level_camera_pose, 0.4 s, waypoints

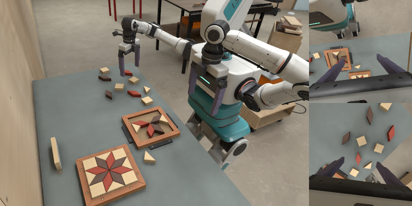R -114 629 1108, 0 100 0, 53 0 85, 128. L 197 485 641, 0 100 0, 46 0 -89, 128. Base. Camera 1657, 3 62 79, 100 -4 0
R472657527500600500553500585128 L549621410500600500546500411128 B500500500

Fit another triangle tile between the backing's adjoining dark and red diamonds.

L550621410500600500546500411128 B500500456
